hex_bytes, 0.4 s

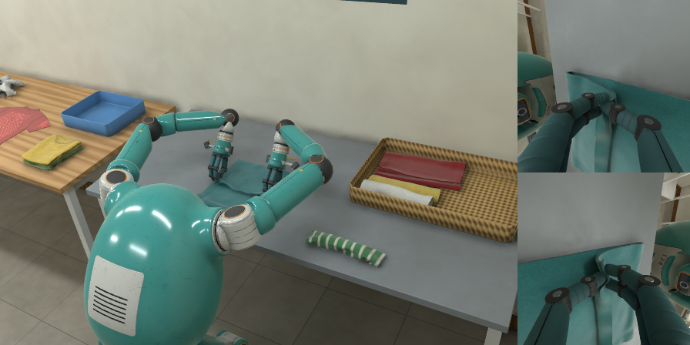R -66 1116 1501, -31 80 -51, -39 -60 -70, 0, tips 0 -6 143, 12 8 145, -12 8 146. L -270 1115 1618, -29 80 -52, 40 59 70, 0, tips 0 4 142, 12 -1 142, -12 -9 146. Base. Camera 1153, -5 56 82, 100 10 0

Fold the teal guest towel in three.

8007ED80C7E18007FFFFF8008008008007F17FC8008008007FF81180780B7FF7FFFFF800800800800800800800800800800800800
